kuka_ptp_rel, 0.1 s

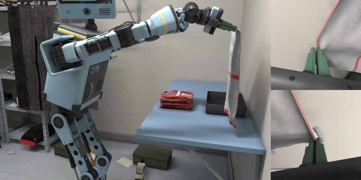R joints 122 -1 -75 22 58 -44 -51, 823 -112 1354, 94 9 -34, 35 -22 91, 3. L joints 122 6 -81 33 58 -45 -42, 817 125 1352, 94 -8 -33, -34 -25 -91, 5. Torso joints 481. Base. Camera 742 -1347 1361, -29 93 -25, 96 29 0

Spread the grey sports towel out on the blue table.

R: PTP_REL {A1 -0.81, A2 -0.73, A3 0.46, A4 -1.86, A5 0.24, A6 1.75, A7 -1.19}
R: GRIP(5.4)
L: PTP_REL {A1 -0.80, A2 -0.62, A3 0.14, A4 -1.39, A5 -0.10, A6 1.10, A7 -0.55}
L: GRIP(0.0)
